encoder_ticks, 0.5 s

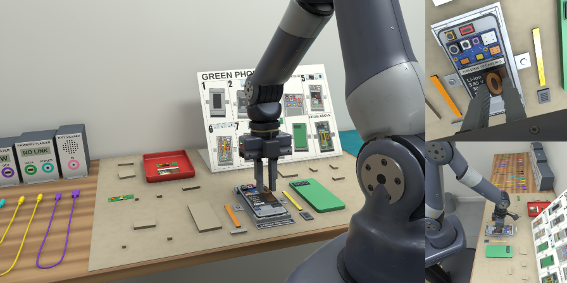R joints 16 32 107 3 49 9, 381 -84 50, -14 8 -99, -46 -89 -1, 19. Torso joints 469. Base. Camera -87 488 427, 71 -62 -34, -67 -74 -3
2234,2417,3265,2083,2611,2149,19,469,0,0,2048

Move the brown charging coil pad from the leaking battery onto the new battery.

2243,2422,3283,2079,2591,2142,17,469,0,0,2048
